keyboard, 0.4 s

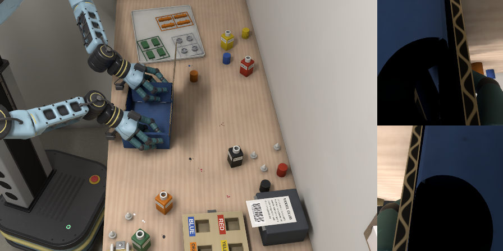R -97 1044 824, 78 62 -6, 3 6 100, 4, tips 18 -13 131, 19 7 130, -19 6 130, -19 -15 131. L -90 1035 1029, 80 60 0, 3 -5 100, 26, tips 19 13 131, 19 -30 131, -19 -15 131, -19 15 131. Base. Camera 1903, 0 77 64, 100 0 0

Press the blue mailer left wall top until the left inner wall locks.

R> x4 L> x26 thumb 0 -13 -7 index 0 22 -7 middle 0 22 -10 ring 0 -20 -11
